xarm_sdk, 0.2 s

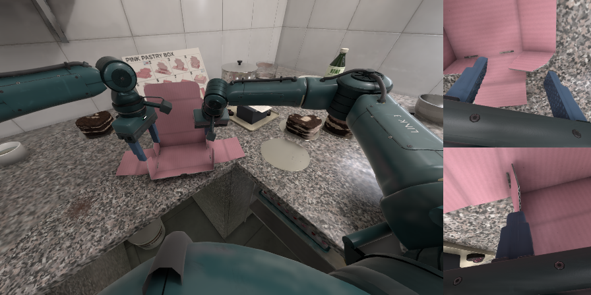R 574 -90 73, 47 9 -88, -1 100 9, 0. L 491 104 108, 1 0 -100, -91 42 -1, 72. Base. Head -15 42. Camera 109 -22 410, 72 -19 -67, -26 -97 0
right.set_servo_cartesian([574.4, -90.4, 72.7, 173.9, 28.1, 177.7])
right.set_gripper_position(0)
left.set_servo_cartesian([490.6, 104.2, 107.5, -179.6, 0.0, -114.6])
left.set_gripper_position(556)
base.move(0.0, 0.0, 0.0)
head.move(-15.1, 42.0)

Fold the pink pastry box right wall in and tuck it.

right.set_servo_cartesian([576.3, -92.3, 67.3, 174.4, 27.8, 177.7])
left.set_servo_cartesian([482.2, 116.5, 83.2, -180.1, -0.3, -98.0])
base.move(0.1, 0.1, 0.0)
head.move(-15.2, 42.0)
